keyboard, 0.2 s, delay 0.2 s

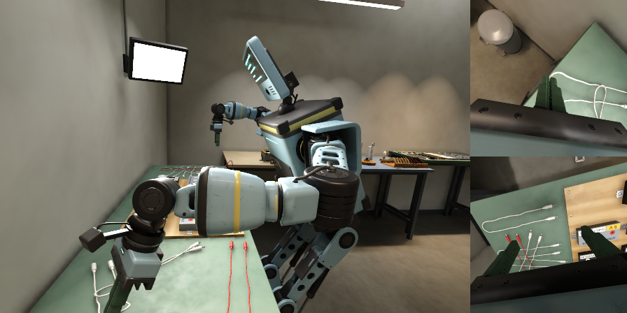R -103 224 1430, 0 100 0, 14 0 -99, 110. L -195 354 334, -33 92 -23, -59 -1 81, 1. Base. Camera 443, 1 21 98, 100 -5 0

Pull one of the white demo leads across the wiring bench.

L> d3 r46 s4 k2 j3 x1
